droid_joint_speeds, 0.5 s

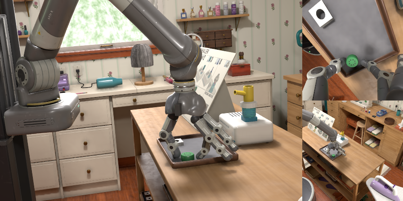R joints 42 32 13 106 -23 51 -10, 516 -272 30, -1 1 -100, 89 -45 -1, 45, tips 0 -35 176, 30 124 157, 0 34 178, -30 120 161. Torso joints 730. Base. Camera 396 -1305 399, 3 98 -20, 100 -4 -8

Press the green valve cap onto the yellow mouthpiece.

[0.00, 0.01, 0.00, 0.00, 0.00, 0.00, 0.00, 0.77, 0.000, 0.019, -0.001, 0.000, 0.000, 0.000, 0.000, -0.020, 0.000, 0.000, 0.003, -0.003, 0.000, 0.000, 0.000, 0.000]
